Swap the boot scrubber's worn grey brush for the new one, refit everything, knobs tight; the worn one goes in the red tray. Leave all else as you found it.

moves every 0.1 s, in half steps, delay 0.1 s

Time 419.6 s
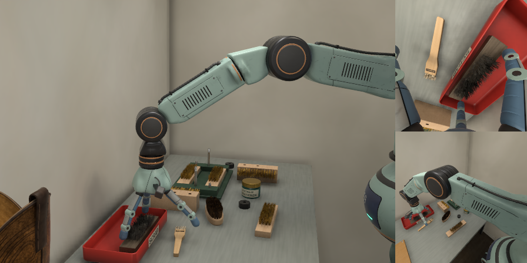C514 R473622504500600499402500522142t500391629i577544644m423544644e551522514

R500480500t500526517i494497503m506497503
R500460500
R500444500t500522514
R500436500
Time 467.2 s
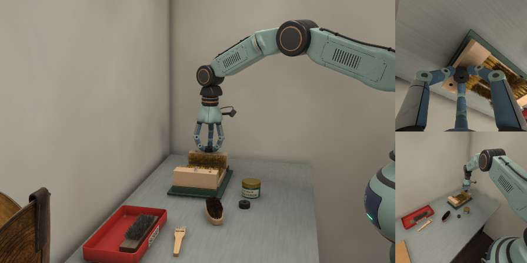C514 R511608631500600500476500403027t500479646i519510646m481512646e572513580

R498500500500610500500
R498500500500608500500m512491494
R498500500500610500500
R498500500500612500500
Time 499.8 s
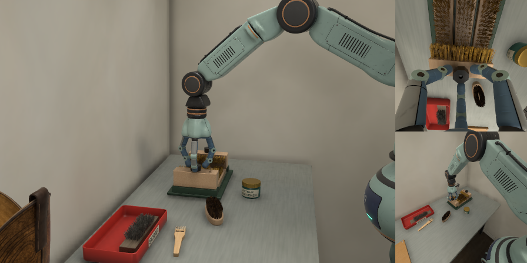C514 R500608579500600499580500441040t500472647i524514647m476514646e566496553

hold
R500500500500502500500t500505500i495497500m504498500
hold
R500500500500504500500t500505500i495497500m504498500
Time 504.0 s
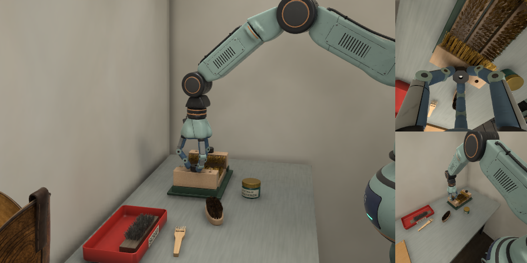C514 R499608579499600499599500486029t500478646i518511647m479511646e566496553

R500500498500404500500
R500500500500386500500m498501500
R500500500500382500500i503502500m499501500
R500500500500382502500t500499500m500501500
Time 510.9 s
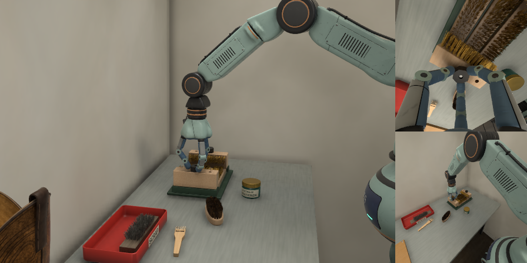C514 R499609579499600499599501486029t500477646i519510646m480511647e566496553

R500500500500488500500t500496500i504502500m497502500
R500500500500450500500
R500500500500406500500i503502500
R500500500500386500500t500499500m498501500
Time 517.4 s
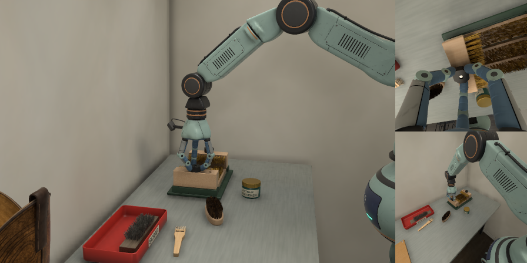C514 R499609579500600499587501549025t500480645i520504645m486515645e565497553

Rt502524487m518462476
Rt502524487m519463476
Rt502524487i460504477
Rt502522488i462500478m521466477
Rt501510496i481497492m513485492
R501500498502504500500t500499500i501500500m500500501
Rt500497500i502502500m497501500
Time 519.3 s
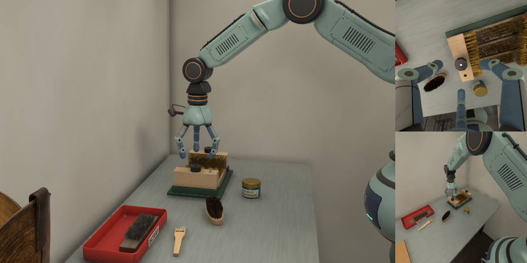C514 R501596578500600500585500552080t500453647i542524646m459524646e570489551

R560454475
R569468471
R569482469
R558492474
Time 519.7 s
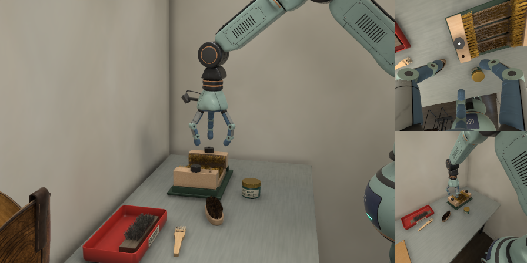C514 R513586573499600500585500552080t500453647i542524646m459524646e580476547

R543496482
R522500491
R509502496
hold
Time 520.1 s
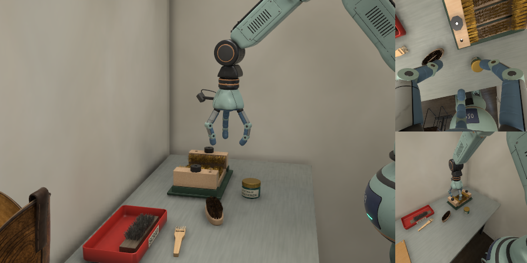C514 R522585569500600500585500552080t500453647i542524646m459524646e586470544

hold
hold
hold
hold
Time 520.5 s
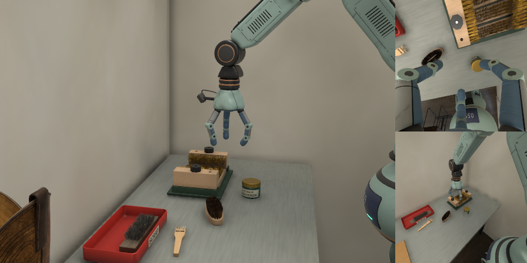C514 R523585569500600500585500552080t500453647i542524646m459524646e586470544

hold
hold
hold
hold
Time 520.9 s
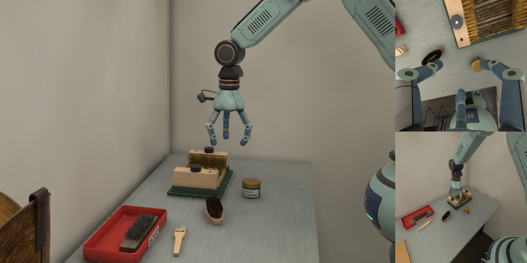C514 R523585569500600500585500552080t500453647i542524646m459524646e586470544

done
